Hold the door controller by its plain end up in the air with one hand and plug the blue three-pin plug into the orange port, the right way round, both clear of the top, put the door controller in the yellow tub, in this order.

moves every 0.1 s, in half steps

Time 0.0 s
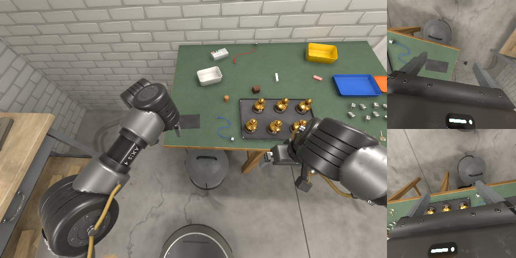C562 R563636286500600500400500502110e590560229 L464631314500600500400500502110e447574251

hold
R500494500 L500494500
R500482500e500482500 L500482500e500482500
R500466500e500464500 L500466500e499464502
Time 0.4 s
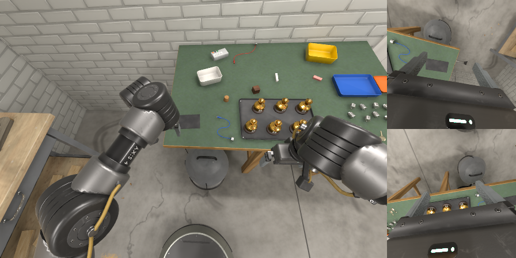C562 R563634286500600500400500502110e590559229 L464629314500600500400500502110e447573251

R499450498e500452500 L498450499e500452500
R499440498e497448497 L499440498e496440493
R500440500e497448497 L501442498e496438493
R500448500e498450499 L500448500e495446496
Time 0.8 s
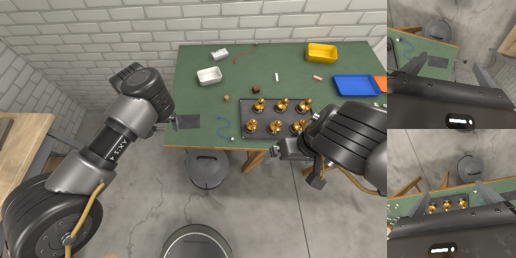C562 R563623286500600500400500502110e590549229 L464618313500600500400500502110e446562250

R500456500e502454501 L500456500e501456502
R500454500e500454500 L499454502e500454500
R500458500e502456501 L500456500e501458502
R500466500e505460504 L500466500e502468507
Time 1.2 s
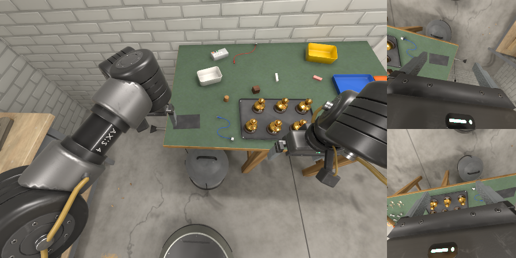C562 R563614286500600500400500502110e590540229 L464609314500600500400500502110e446553250

L501484498
R500496500
hold
hold
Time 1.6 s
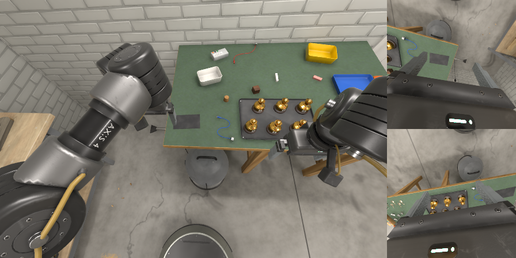C562 R563614286500600500400500502110e590537229 L464609314500600500400500502110e447552251

hold
hold
B501500502
B503500507
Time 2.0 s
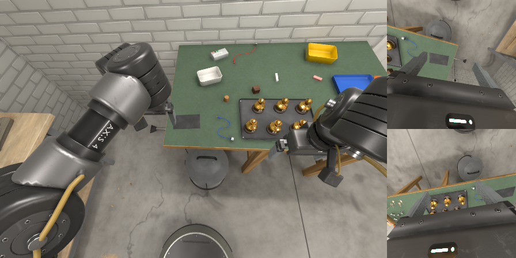C562 R563613287500600500400500502110e590537230 L463608313500600500400500502110e447552251

B507500514
L497502503 B511500521
B515500528
R495500503 L495502503 B518501534
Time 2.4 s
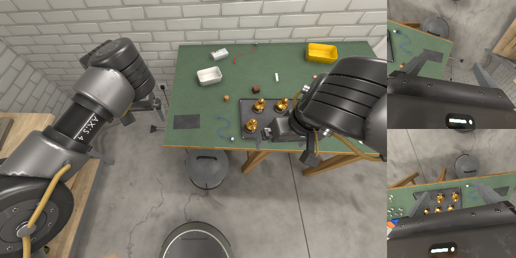C562 R554613297500600500400500495110e586537240 L453608317500600500400500495110e441552253

R495500503 L496500501 B521501541
B524501546
B528501551
B531502558
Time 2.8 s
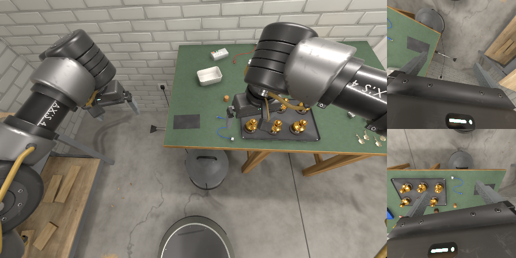C562 R532613317500600500402500481110e573537263 L429608322500600500402500481110e428551257

B533502563
L496502501 B535502567
B537502570
L497498497 B539503575
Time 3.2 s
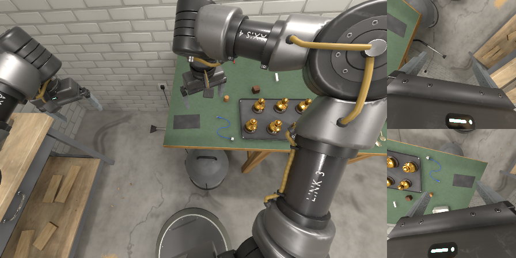C562 R497613339500600500408500461110e549537294 L395609323500600500408500461110e407551259

R496498499 B541503578
B543503581
B544503582
B545504585
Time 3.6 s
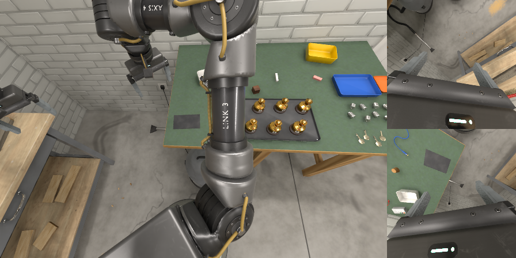C562 R451613356500600500420500440110e512537324 L355608316500600500420500440110e383551257

B545504587
B545504584
B545504583
B544504583
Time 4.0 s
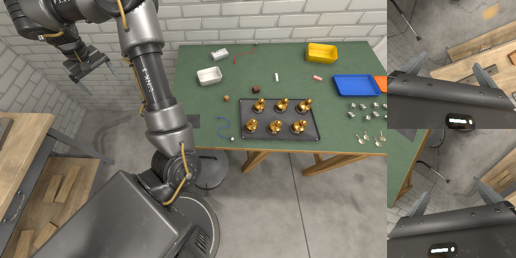C562 R398613360500600500438500421110e466537346 L317608297500600500438500421110e359551248

B544504583
B543504580
B542504578
B539503574
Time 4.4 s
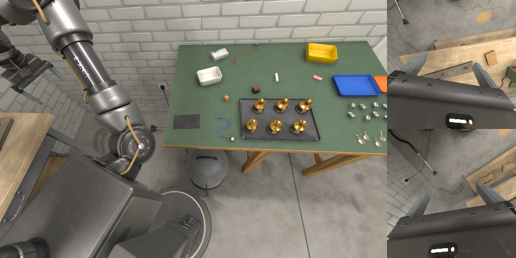C562 R349614352500600500459500409110e418537355 L285609271500600500459500409110e338551233

B538503571
R504498499 B536503567
B534503564
B531503558
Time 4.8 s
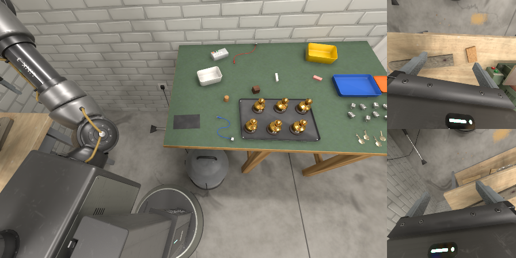C562 R311614337500600500478500402110e377537353 L265609244500600500478500402110e324551217

B528502552
L504498501 B526502547
R506498502 B522502541
B519502535
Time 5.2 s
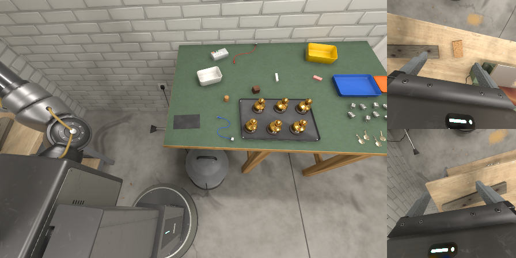C562 R287614322500600500492500400110e348537346 L254609224500600500492500400110e316551204

B516501528
B512501522
L503498503 B508501516
R505498504 B505501511
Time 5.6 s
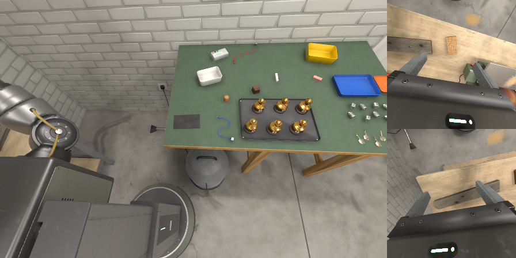C562 R277614314500600500498500400110e335537342 L250609215500600500498500400110e313552198

B503501505
B502501498
B505501490
B509501482
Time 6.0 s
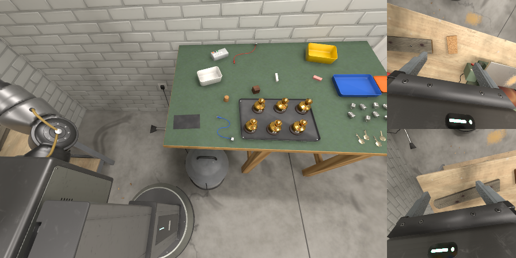C562 R277613316500600500497500400110e334537343 L249608217500600500497500400110e311551199

B513501473
R497502503 L495502503 B517500464
B521500455
L500500506 B524500447
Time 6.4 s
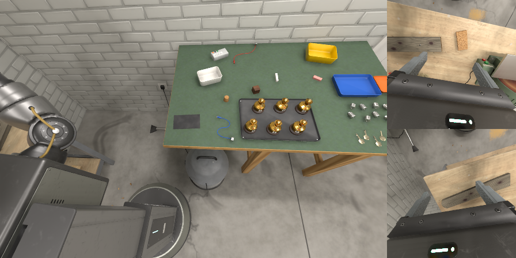C562 R278613328500600500488500401110e336537349 L240608232500600500488500401110e302552207

R501500502 B527499439
B530498431
B533498426
B535497423
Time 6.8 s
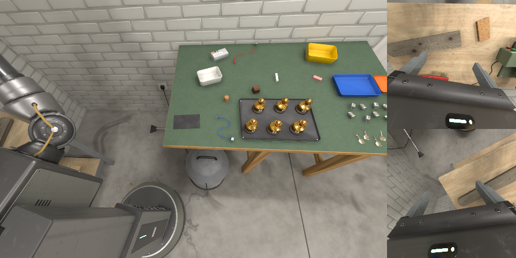C562 R283613351500600500470500404110e344537360 L230608263500600500471500404110e287552226

R501502502 L499500502 B537497418
B539496416
B542496413
L501500502 B543495411
